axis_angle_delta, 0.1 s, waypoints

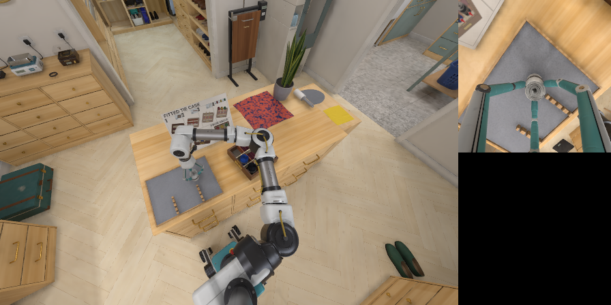R 551 -80 69, 0 0 -100, -100 -5 0, 46, tips 0 -29 198, 26 14 199, -26 15 199. Camera 124 -45 924, 43 -29 -85, -56 -83 0

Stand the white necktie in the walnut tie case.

position: 0.0 -0.3 3.7; rotation: -0.25 -0.96 0.14 0.6; gripper: 3.1; thumb: 0.0 0.7 -0.2; index: -1.2 -0.5 -0.3; middle: 1.3 -0.7 -0.4
